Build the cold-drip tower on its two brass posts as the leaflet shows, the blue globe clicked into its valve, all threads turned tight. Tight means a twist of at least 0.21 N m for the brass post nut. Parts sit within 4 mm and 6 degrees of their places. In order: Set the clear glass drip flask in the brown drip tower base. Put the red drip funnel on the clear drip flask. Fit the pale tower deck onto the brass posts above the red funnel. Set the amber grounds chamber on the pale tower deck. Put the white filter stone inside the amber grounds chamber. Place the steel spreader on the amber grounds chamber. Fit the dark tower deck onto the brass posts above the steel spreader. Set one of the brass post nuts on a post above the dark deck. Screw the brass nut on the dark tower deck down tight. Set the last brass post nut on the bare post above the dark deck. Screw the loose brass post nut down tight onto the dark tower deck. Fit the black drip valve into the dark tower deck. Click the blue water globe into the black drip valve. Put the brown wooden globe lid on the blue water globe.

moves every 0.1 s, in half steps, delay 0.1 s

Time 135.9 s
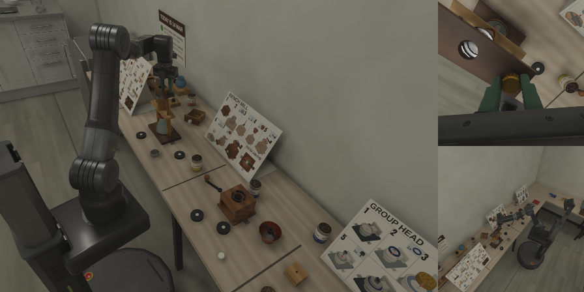C540 R448667552500600500594500465027e420578469

R500498497500610500500
R500500497500610500500
R502500496500610500500
R502500496500610500500
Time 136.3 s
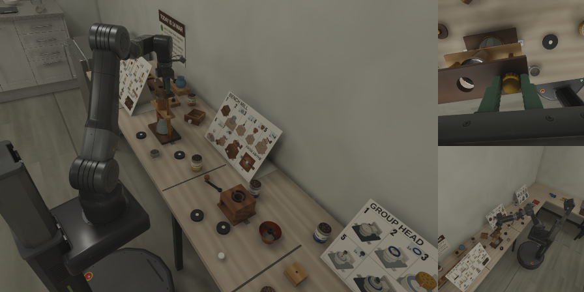C540 R448667552500600500540500408027e420578469

R502500496500612500500
R502500496500612500500
R502500496500610500500
R502500496500610500500
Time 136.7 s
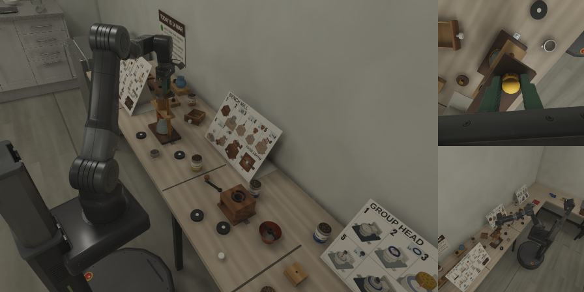C540 R448667553500600500460500408027e420578469

R502500496500610500500
R500500494500610500500
R500500494500604500500
R500500494499566501500
